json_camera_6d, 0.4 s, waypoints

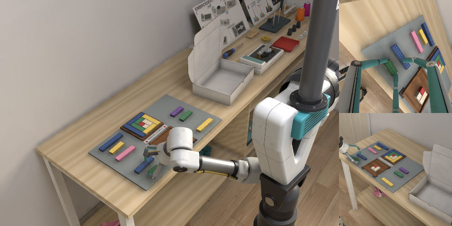R -69 210 1436, -37 42 83, 27 -81 52, 53, tips 0 -33 199, 27 16 199, -30 18 200. Base. Camera 1094, -6 -78 -63
{"arm": {"position": [-0.069, 0.210, 1.436], "rotation": [-0.890, -0.417, -0.183, 0.271, -0.809, 0.522], "gripper": 0.053, "thumb": [0.000, -0.033, 0.199], "index": [0.027, 0.016, 0.199], "middle": [-0.030, 0.018, 0.200]}, "base": [0.000, 0.000, 0.000]}

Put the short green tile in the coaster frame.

{"arm": {"position": [-0.062, 0.167, 1.441], "rotation": [-0.890, -0.414, -0.190, 0.266, -0.811, 0.521], "gripper": 0.038, "thumb": [0.000, -0.031, 0.199], "index": [0.026, 0.015, 0.199], "middle": [-0.027, 0.016, 0.199]}, "base": [0.000, 0.000, 0.000]}
